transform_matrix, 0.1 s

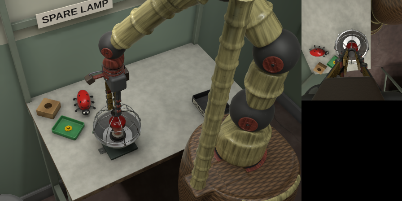R 347 306 216, 0 -1 -100, -100 0 0, 24. Camera -504 625 1241, 60 -32 -74, -43 -90 4
matrix: -0.001 -1.000 -0.003 0.347 -1.000 0.001 -0.008 0.306 0.008 0.003 -1.000 0.216; gripper: 0.024

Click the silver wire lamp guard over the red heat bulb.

matrix: -0.002 -1.000 -0.003 0.347 -1.000 0.002 -0.008 0.306 0.008 0.003 -1.000 0.211; gripper: 0.014
